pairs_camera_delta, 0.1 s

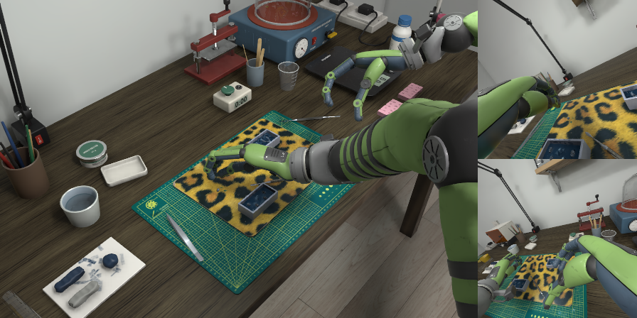R 217 -107 981, -52 85 3, -72 -46 52, 59, tips 15 4 146, 23 78 144, 6 78 144. L -7 54 962, -51 53 68, 82 54 20, 0, tips 22 -78 136, 23 -93 144, 5 -93 142. Camera 1475, -1 -74 -67

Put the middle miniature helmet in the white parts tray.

R: position x=+0 y=+0 z=+0 thumb thumb_x=+0 thumb_y=+0 thumb_z=+0 index index_x=+0 index_y=+0 index_z=-1 middle middle_x=+0 middle_y=+0 middle_z=+0 | L: grip=+3 thumb thumb_x=+0 thumb_y=+0 thumb_z=+0 index index_x=+0 index_y=-1 index_z=+0 middle middle_x=+0 middle_y=-7 middle_z=+0
